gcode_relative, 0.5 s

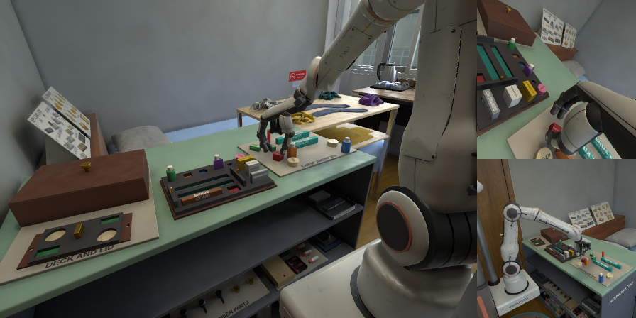R 590 -81 65, 3 0 -100, 90 43 3, 39, tips 21 37 176, 34 97 178, 9 97 178, -14 57 94, -30 55 85. Base. Camera -72 372 419, 81 -38 -44, -44 -90 -5

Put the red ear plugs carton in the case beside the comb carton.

G91 G1 X8.4 Y-13.4 Z-0.6 A0.0 B0.0 C0.5 S39.1
